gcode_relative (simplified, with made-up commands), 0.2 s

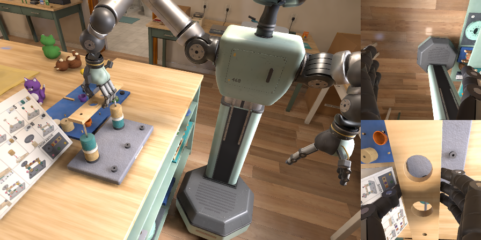R 381 -548 1102, 1 -8 -100, -4 100 -8, 52, tips 0 -36 145, 23 34 147, 0 34 147, -23 34 147. L 415 251 1092, 0 0 -100, 0 -100 0, 126, tips 0 76 145, 23 -74 147, 0 -74 147, -23 -74 147. Base. Camera 980 -34 1611, -75 -22 -63, -33 94 7

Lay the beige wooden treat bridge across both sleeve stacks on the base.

T1 G91 G1 X-0.2 Y-0.3 Z-20.3 A0.0 B0.0 C0.0 S37.7
T1 M100 (thumb) 0.0 -1.1 0.6
T1 M100 (index) 0.0 -0.1 -1.0
T1 M100 (middle) 0.0 -0.1 -1.0
T1 M100 (ring) 0.0 -0.2 -0.9
T2 G91 G1 X0.1 Y0.3 Z-0.1
